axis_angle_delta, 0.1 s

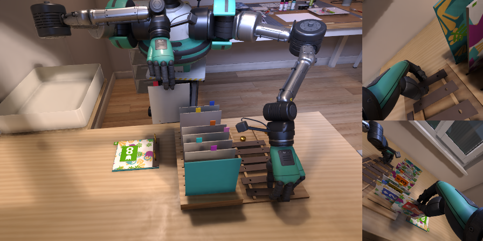R 410 38 226, 12 3 -99, 97 19 12, 0, tips 15 40 124, 24 52 126, 6 53 125, -10 40 60, -21 40 54. L 621 350 25, 1 1 -100, -98 -18 -1, 17, tips 15 -31 124, 23 -62 126, 7 -64 125, -9 -40 59, -21 -40 53. Base. Camera 990 154 570, -76 -11 -64, -12 99 -3

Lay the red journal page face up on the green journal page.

right position: 1.7 -5.0 0.7; rotation: 0.39 0.74 -0.55 4.6; thumb: 0.2 1.6 -0.6; index: -0.2 -0.8 -0.3; middle: 0.0 -0.7 -0.3; ring: 0.0 0.1 -0.2; little: 0.0 0.0 -0.2
left position: 0.0 0.0 0.0; gripper: 0.3; thumb: 0.2 -1.4 -0.4; index: -0.1 0.9 -0.3; middle: 0.0 0.6 -0.2; ring: 0.0 -0.1 -0.2; little: 0.0 -0.1 -0.1
base: 0.0 0.0 0.0
